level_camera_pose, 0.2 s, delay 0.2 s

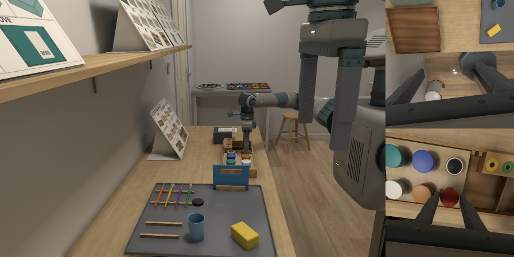R 250 560 1389, -1 100 0, 13 0 99, 51. L 206 150 463, 0 100 0, 2 0 100, 128. Base. Camera 627, -1 30 95, 100 4 0
R563640597499600500513500599051 L551538366500600500502500600128 B500500500

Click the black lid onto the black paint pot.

R560629594499600500512500599051 L552538366
